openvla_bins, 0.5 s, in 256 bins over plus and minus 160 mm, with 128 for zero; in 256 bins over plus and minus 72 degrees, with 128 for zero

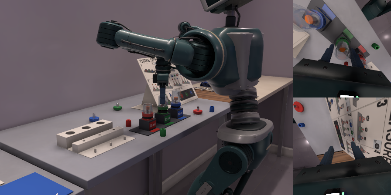R 208 -187 1679, 0 98 22, -80 -13 59, 54. L 71 10 1302, 0 97 22, -8 22 -97, 51. Base. Camera 406, 0 -98 -22

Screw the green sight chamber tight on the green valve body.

128 128 128 128 128 128 125 128 128 128 128 94 120 118 128 128 128
